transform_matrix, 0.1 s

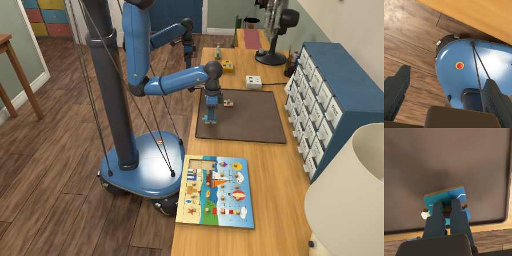R 331 -282 56, 0 1 -100, -17 -99 -1, 11. L 290 250 52, 0 0 -100, 0 -100 0, 94. Base. Camera 131 -1174 750, 10 76 -64, 99 -13 0
right matrix: 0.985 -0.171 0.004 0.331 -0.171 -0.985 0.007 -0.282 0.002 -0.008 -1.000 0.056; gripper: 0.011
left matrix: 1.000 0.000 0.002 0.290 0.000 -1.000 -0.003 0.250 0.002 0.003 -1.000 0.052; gripper: 0.094
base: 0.000 0.000 0.000

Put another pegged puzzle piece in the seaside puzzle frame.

right matrix: 0.992 0.124 0.001 0.320 0.124 -0.992 -0.001 -0.334 0.001 0.001 -1.000 0.055; gripper: 0.000
left matrix: 1.000 0.000 0.002 0.290 0.000 -1.000 -0.002 0.250 0.002 0.002 -1.000 0.053
